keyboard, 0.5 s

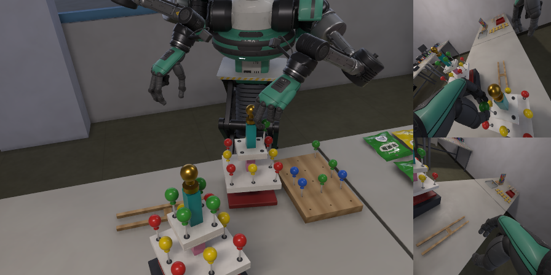R -127 432 859, 5 100 -7, -84 0 -54, 45, tips 15 17 125, 23 77 125, 7 77 125, -10 41 66, -22 39 59. L 132 470 763, -11 98 14, 78 -1 62, 17, tips 15 -29 125, 24 -59 126, 6 -63 125, -10 -42 56, -22 -42 51. Base. Camera 754, -3 56 83, 100 6 0

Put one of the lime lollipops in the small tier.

R> x1 L> a3 f11 s1 x14
